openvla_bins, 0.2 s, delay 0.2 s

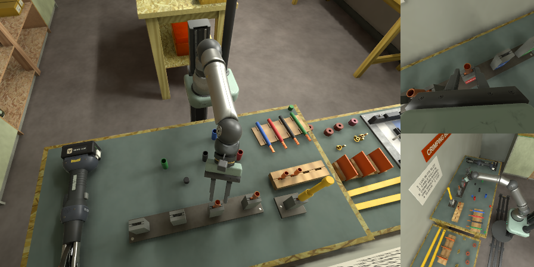R 60 209 680, -12 97 23, -99 -15 9, 35. Base. Camera 1938, 1 -53 -85

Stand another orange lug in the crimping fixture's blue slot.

158 111 135 129 126 127 82 128 128 128
